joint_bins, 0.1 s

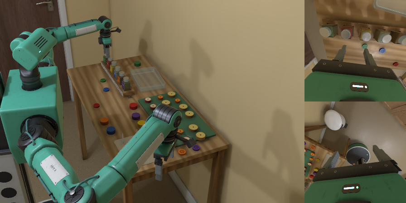R joints 116 69 -95 108 -75 105 -106, 502 -400 285, 0 0 -100, -56 -83 0, 110. L joints 57 94 -54 75 90 -94 -11, 413 790 154, -1 1 -100, 13 -99 -1, 57. Torso joints 565. Base. Camera 263 -1279 1154, 18 81 -55, 98 -21 1

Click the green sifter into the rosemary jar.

128 128 128 128 128 128 128 255 125 136 120 144 133 139 131 131 128 128 128 128
